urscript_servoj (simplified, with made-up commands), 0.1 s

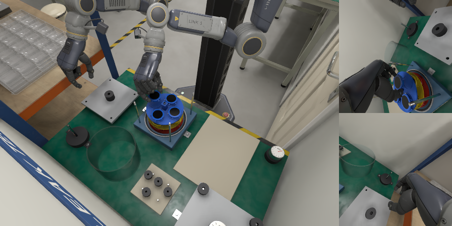R joints -7 22 15 89 3 -75 -6, 560 -205 173, 0 9 -100, 100 -1 0, 22, tips 15 21 124, 15 72 126, 6 43 74, -10 41 66, -22 39 59. L joints -16 22 -39 85 -29 -90 34, 462 11 145, 7 43 -90, -99 15 0, 25, tips 15 -19 125, 15 -74 126, 6 -45 63, -10 -43 56, -22 -42 51. Torso joints 719. Base. Camera 783 305 691, -44 -32 -84, -56 83 -2
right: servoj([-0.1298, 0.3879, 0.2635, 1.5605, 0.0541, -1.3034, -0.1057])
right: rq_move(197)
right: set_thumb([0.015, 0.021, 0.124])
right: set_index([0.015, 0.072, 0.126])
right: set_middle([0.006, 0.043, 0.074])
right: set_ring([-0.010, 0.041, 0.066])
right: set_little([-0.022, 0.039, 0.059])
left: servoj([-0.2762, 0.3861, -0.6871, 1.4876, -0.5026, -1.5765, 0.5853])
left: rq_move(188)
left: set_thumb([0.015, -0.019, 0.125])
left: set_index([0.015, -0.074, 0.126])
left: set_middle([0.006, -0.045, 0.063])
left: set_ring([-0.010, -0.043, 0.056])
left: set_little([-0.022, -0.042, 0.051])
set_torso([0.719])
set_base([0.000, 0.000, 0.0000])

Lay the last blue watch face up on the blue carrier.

right: rq_move(196)
right: set_thumb([0.015, 0.020, 0.124])
right: set_ring([-0.010, 0.040, 0.066])
right: set_little([-0.021, 0.039, 0.059])
left: servoj([-0.2772, 0.3661, -0.6908, 1.4414, -0.5158, -1.5253, 0.6202])
left: rq_move(226)
left: set_thumb([0.016, -0.028, 0.123])
left: set_index([0.016, -0.064, 0.124])
left: set_middle([0.007, -0.045, 0.063])
left: set_ring([-0.011, -0.043, 0.056])
set_base([0.000, 0.000, -0.0002])
